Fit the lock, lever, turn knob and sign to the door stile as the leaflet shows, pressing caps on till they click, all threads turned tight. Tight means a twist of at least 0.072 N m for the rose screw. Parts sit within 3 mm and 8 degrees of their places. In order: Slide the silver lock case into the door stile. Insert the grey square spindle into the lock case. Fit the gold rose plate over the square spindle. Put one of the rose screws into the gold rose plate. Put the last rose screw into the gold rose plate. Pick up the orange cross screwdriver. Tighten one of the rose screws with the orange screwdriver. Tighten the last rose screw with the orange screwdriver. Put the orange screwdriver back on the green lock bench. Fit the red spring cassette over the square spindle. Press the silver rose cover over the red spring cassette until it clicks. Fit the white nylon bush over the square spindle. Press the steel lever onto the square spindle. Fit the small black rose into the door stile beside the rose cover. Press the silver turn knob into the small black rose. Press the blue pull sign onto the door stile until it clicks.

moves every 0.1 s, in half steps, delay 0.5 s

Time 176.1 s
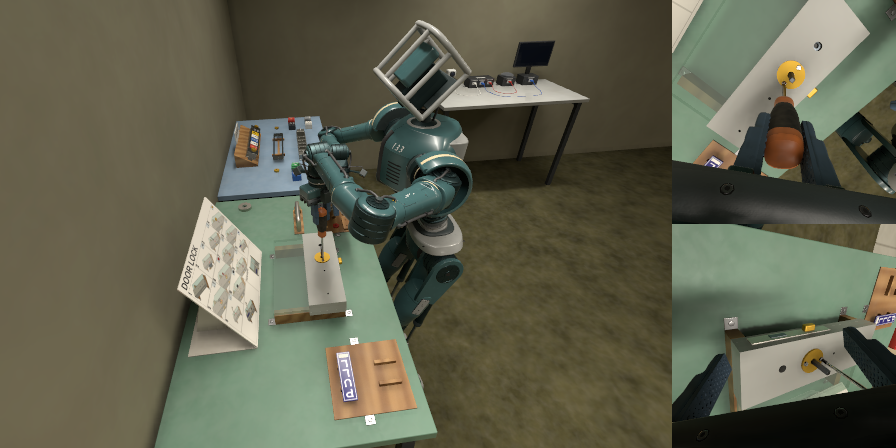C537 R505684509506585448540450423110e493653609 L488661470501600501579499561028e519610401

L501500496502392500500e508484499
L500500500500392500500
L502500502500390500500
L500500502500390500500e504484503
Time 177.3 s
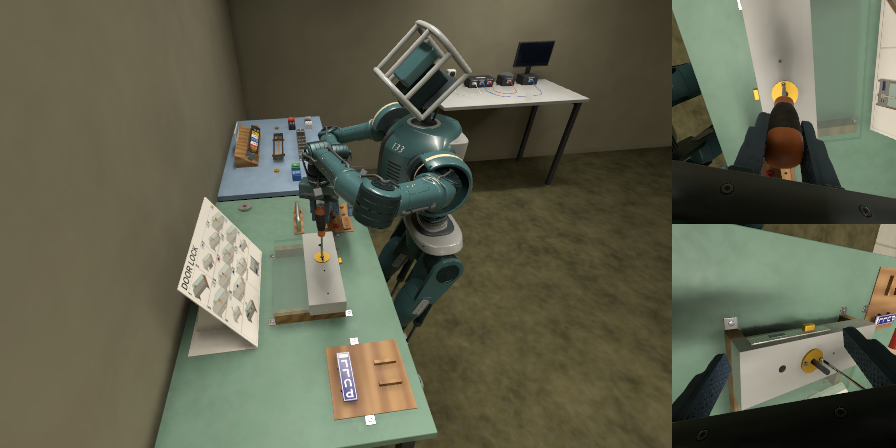C537 R505683509506585448540450423110e493653609 L488660470500600499403500523028e521602402

hold
hold
hold
L500500502
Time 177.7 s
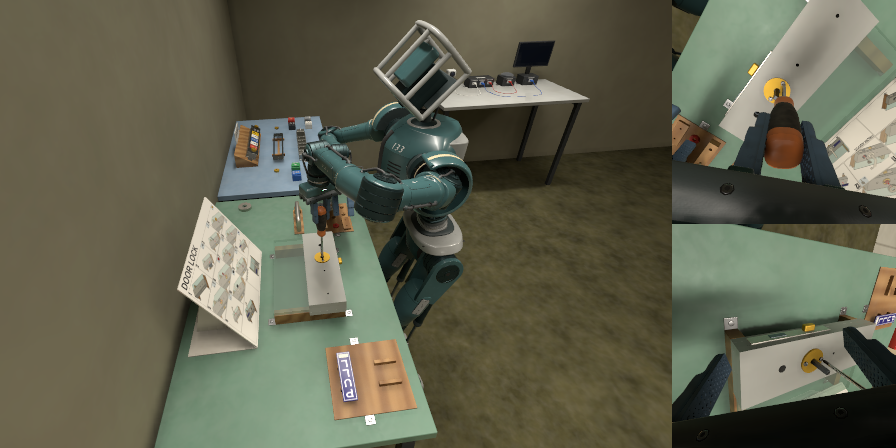C537 R505683509506585448540450423110e493653609 L488660470500600500422500438028e522598403

L500506502
L500512502500508500500
L500510498500546500500
L498508498500588500500e497514496
L499506496500608500500e496516497
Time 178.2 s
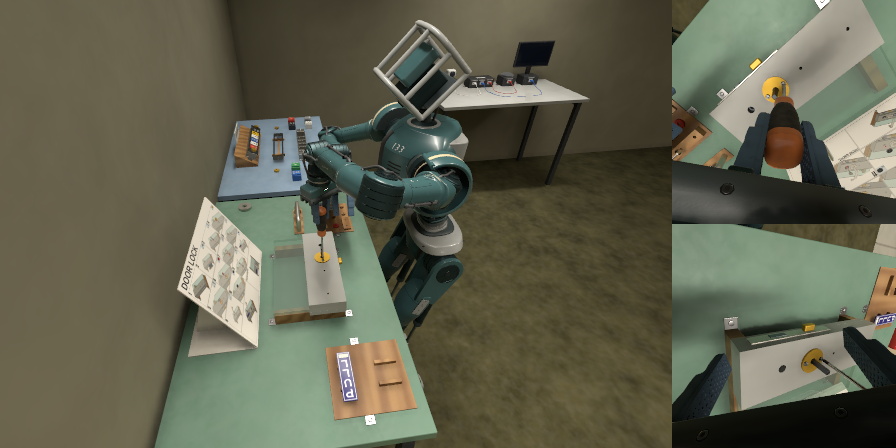C537 R505683509506585448540450423110e493653609 L488660470500600500428500431028e522597403

L502506500498612502500
L500506500498612502500
L498506500498614500500e494516497
L497506496500612500500
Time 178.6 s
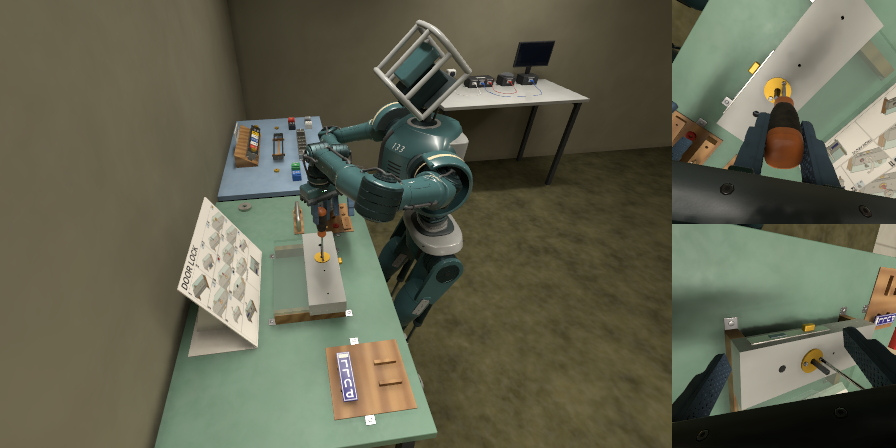C537 R505683509506585448540450423110e493653609 L488661470500600500414500449028e522599403

L496506497500612500500e499512496
L500506500498614502500
L498506500498606502500
L498506498500566502500
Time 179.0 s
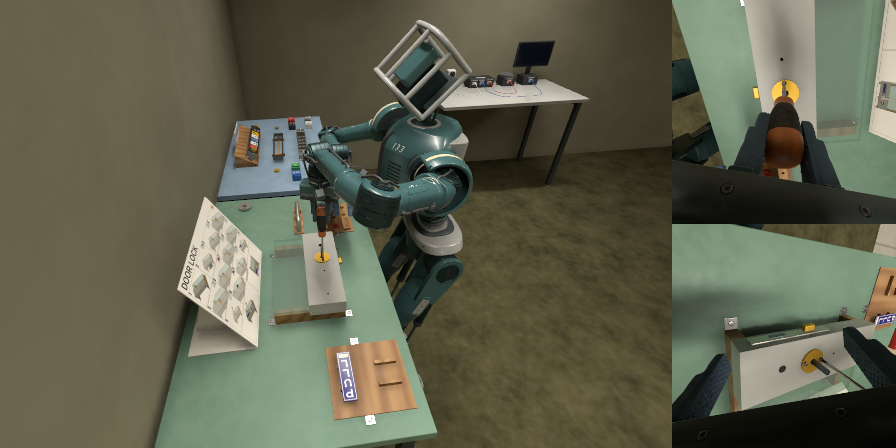C537 R505683509506585448540450423110e493653609 L488661470500600500405500530028e520602402

L498506498500524502500
hold
hold
L496506497500516500500
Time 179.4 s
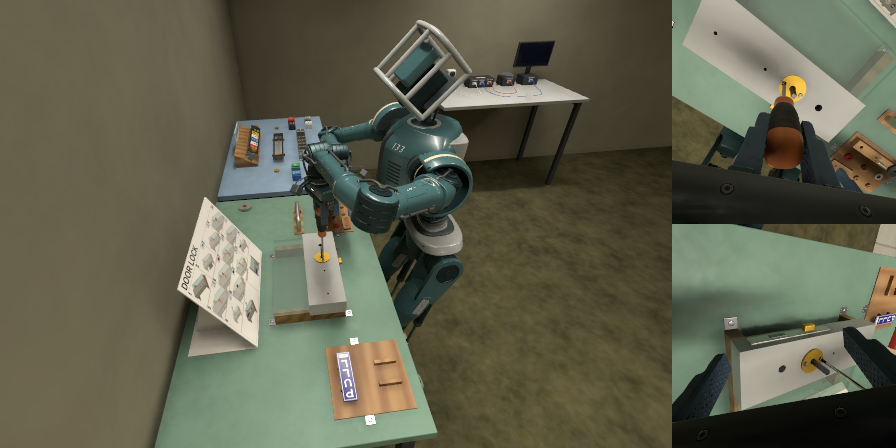C537 R505683509506585448540450423110e493653609 L488661470500600500458500591028e520605402

L496506497500532500500
L498506498500538502500
L498506498500540502500e502500498
L498506498500540502500
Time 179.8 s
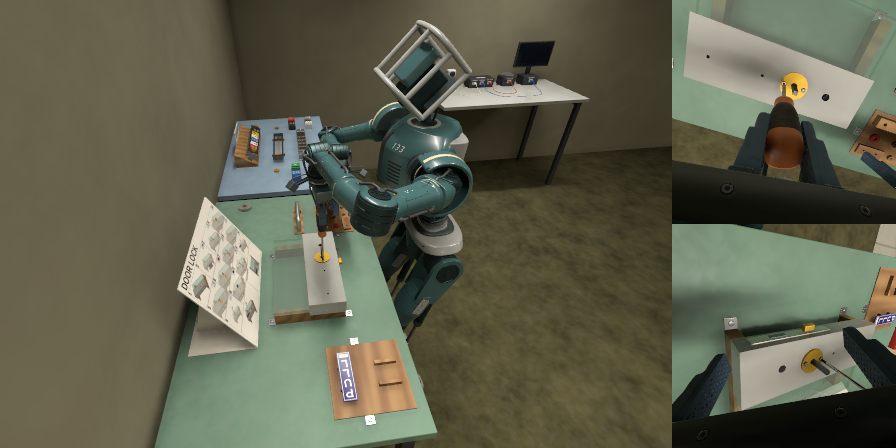C537 R505683509506585448540450423110e493653609 L488661470500600500477500597028e519606401

L498506498500538502500
L498506502498540502500
L498506502498538502500
L498506500500530502500
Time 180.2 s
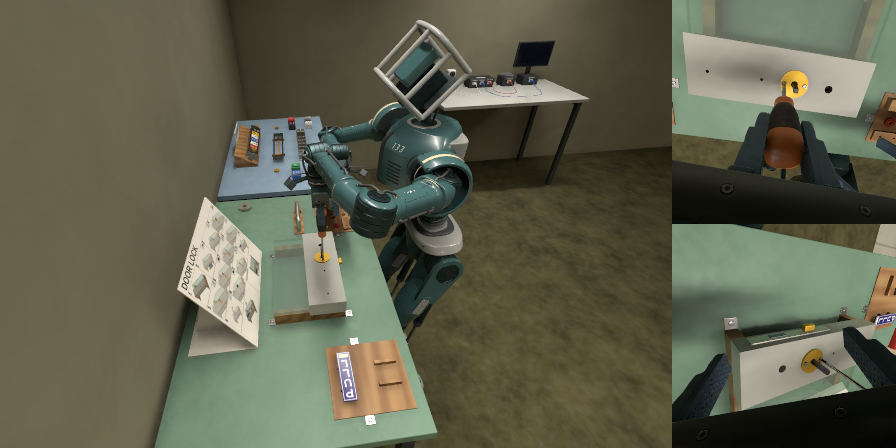C537 R505683509506585448540450423110e493653609 L488661470500600500499500600028e519607401

L500500500500494500500
hold
hold
hold
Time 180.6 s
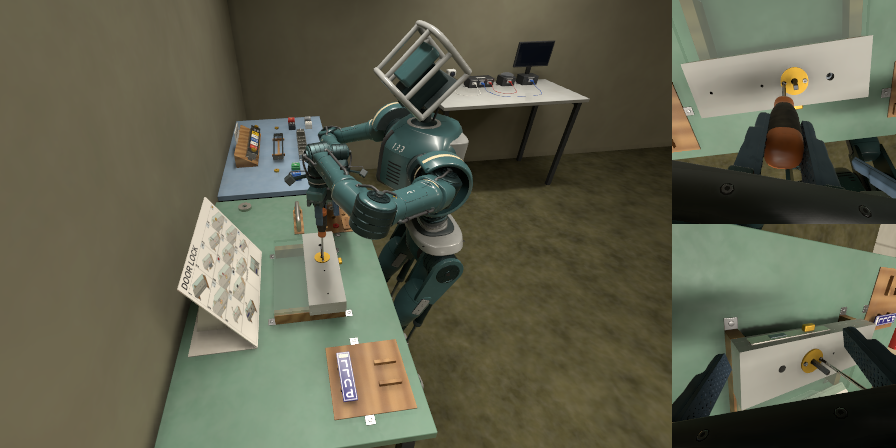C537 R505683509506585448540450423110e493653609 L488661470500600500527500596028e519608401

hold
R499494504499506490460 L498498500500490500500
R499488508497514479460 L498494500500482500500
R496482512494520471460 L500486500500486500500
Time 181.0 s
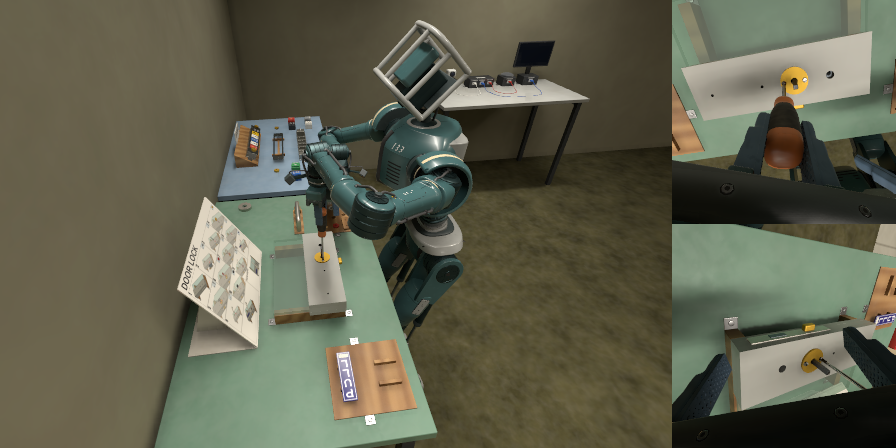C537 R505683509506585448540450423110e493653609 L488661470501600499528500596028e518608402

R496476514495526463460 L502482500500492500500
R496474514493528459464 L514486504500476500500
R496474514493526461500 L526492505502454500500e513484494
R496474514493526461500 L529494512510434501500e520488486
R496474514493528459500 L520494515518418498500e525496481
